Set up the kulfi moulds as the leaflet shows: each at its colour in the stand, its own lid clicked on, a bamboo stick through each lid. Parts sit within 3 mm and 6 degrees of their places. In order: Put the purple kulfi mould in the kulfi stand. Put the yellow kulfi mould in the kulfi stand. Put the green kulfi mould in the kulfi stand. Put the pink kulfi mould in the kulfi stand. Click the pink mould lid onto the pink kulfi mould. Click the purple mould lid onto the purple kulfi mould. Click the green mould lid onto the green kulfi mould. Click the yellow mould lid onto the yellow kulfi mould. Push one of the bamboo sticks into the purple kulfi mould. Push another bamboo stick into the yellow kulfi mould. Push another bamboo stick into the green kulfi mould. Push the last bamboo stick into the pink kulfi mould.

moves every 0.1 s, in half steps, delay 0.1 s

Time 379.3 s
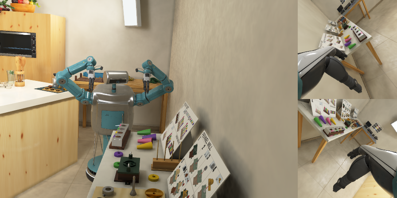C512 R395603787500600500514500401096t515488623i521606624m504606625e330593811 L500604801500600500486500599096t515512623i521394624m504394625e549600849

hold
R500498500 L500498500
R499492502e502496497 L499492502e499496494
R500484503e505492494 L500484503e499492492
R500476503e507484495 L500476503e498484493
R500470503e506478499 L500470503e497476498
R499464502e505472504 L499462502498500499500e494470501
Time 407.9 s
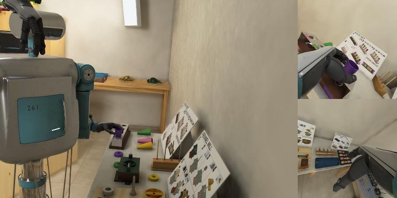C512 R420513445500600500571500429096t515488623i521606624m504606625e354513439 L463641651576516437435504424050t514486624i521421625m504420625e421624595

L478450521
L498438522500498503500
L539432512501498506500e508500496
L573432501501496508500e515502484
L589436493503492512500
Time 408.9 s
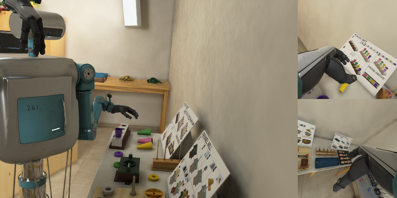C512 R420513445500600500571500429096t515488623i521606624m504606625e354513439 L487617653576539448446493416050t515486624i521421625m504420625e429624592

L550494491508482532500e531498486
L547494491508482532500e530496491
L545496492510482533500
L543502493509482535500
L541506494507482533500
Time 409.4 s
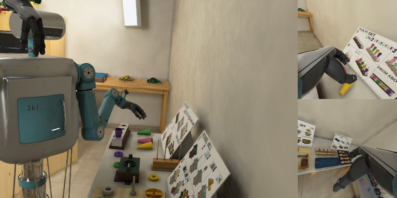C512 R420513445500600500571500429096t515488623i521606624m504606625e354513439 L500617651566567466466486407050t515486624i521421625m504420625e439623588

L539510492507482533500
L535514491510482533500
L532518492510482533500
L531522493507482533500
L526528495507482533500
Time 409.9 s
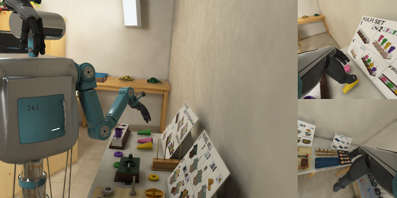C512 R420513445500600500571500429096t515488623i521606624m504606625e354513439 L508621649550584479484485402050t515486624i521421625m504420625e446621588

L522534494510482533500
L518542494510482533500e510496503
L512550494509482535500e505498509
L507558495507482533500e508498506
L504562495508482532500
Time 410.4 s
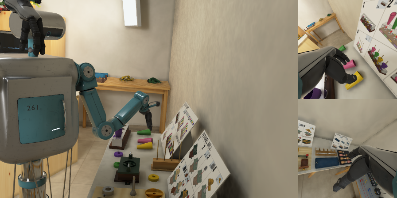C512 R420513445500600500571500429096t515488623i521606624m504606625e354513439 L512633649523597492504491400050t515486624i521421625m504420625e450619588

L502560494508484529500
L501552496506488525500
L501538498504490518500
L501526498503494512500
L501516498502496507500
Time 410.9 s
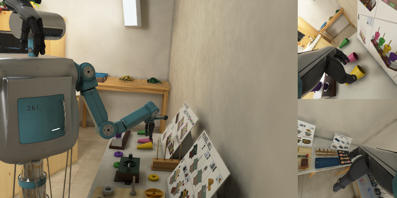C512 R420513445500600500571500429096t515488623i521606624m504606625e354513439 L512646648501600499518499402050t515486624i521421625m504420625e454618588

hold
hold
hold
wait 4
L500510500
L497522500499500502500
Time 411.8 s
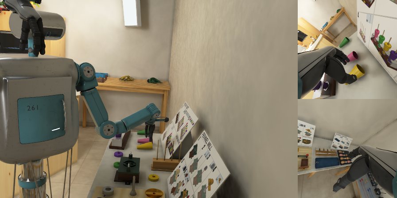C512 R420513445500600500571500429096t515488623i521606624m504606625e354513439 L512648648500600500519500402050t515486624i521421625m504420625e454618588

L497530500
L500534500
L500536500
L500536500500502500500
L500528500
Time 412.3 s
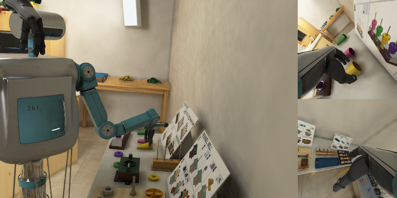C512 R420513445500600500571500429096t515488623i521606624m504606625e354513439 L511657648499600499518500402050t515486624i521421625m504420625e452618588

L500520500
L500512500
hold
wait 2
Lt500495500i500505500m500505500
hold
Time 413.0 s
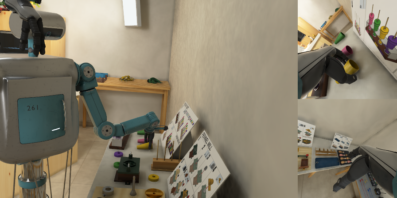C512 R420513445500600500571500429096t515488623i521606624m504606625e354513439 L511660648499600499518500402050t515486624i521421625m504420625e452619588

Lt500495500i500505500m500505500
Lt500496500i500505500m500505500
Lt500496500i500505500m500505500
Lt500501500i500501500m500505500
Li500499500m500505500
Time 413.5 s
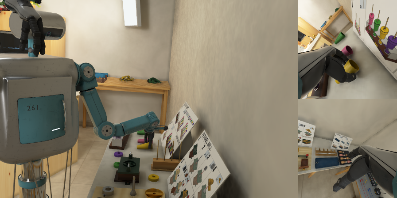C512 R420513445500600500571500429096t515488623i521606624m504606625e354513439 L511660648499600499518500402038t515481625i521427626m504428625e452619588

Lt500496499i500503499m500501499
Lt501486498i500509499m501502499
Lt501479496i500513497m501504498
L500492500t501479495i500513497m501506498
L500478500t501479495i499514497m500507498
